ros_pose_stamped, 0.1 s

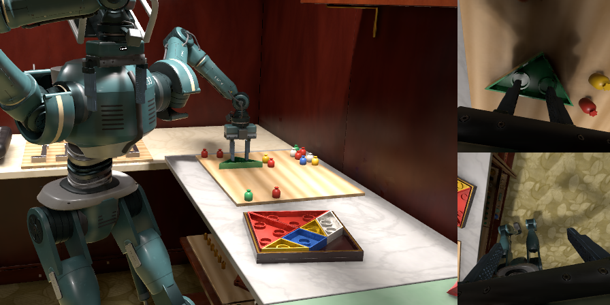R 356 -217 399, 0 0 -100, 0 -100 0, 110. L 9 589 48, 1 0 -100, 57 82 1, 43. Base. Camera 1242 -884 600, -63 73 -27, 75 66 3
right_pose: {position: {x: 0.3555, y: -0.2173, z: 0.3993}, orientation: {x: -1.000, y: 0.000, z: 0.000, w: 0.000}}
right_gripper: {position: 0.1100}
left_pose: {position: {x: 0.0088, y: 0.5890, z: 0.0485}, orientation: {x: 0.301, y: 0.954, z: 0.001, w: 0.007}}
left_gripper: {position: 0.0426}
base: {forward: 0.0000, left: 0.0000, turn_left: 0.000}

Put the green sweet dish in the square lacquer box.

right_pose: {position: {x: 0.3554, y: -0.2172, z: 0.3994}, orientation: {x: -1.000, y: 0.000, z: 0.000, w: 0.000}}
left_pose: {position: {x: 0.0088, y: 0.5889, z: 0.0351}, orientation: {x: 0.301, y: 0.954, z: 0.002, w: 0.007}}
base: {forward: 0.0001, left: -0.0002, turn_left: 0.000}
